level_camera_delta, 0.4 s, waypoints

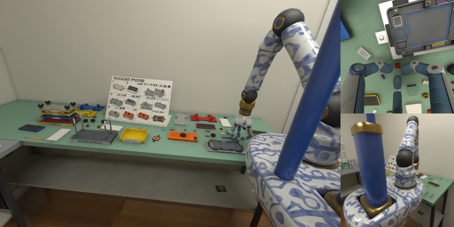R 406 479 804, 1 100 1, -69 0 72, 20, tips 0 -19 132, 15 9 133, -15 9 132. Base. Camera 504, 2 40 92, 100 -5 0

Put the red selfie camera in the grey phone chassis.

R499525499499500501501t500500499i500500500m500500500 B500500500
